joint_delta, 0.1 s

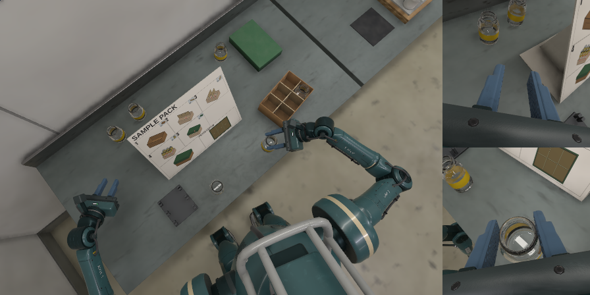R joints -11 61 5 124 -85 61 -43, 383 -236 149, 33 69 -64, 90 -43 1, 43. L joints 14 61 -3 105 -96 57 -22, 527 348 207, 67 -46 -58, -57 -82 1, 30. Torso joints 459. Base. Camera 270 49 1121, 18 -11 -98, -50 -87 0

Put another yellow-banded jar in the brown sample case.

R523534556468560538507490 B500500500
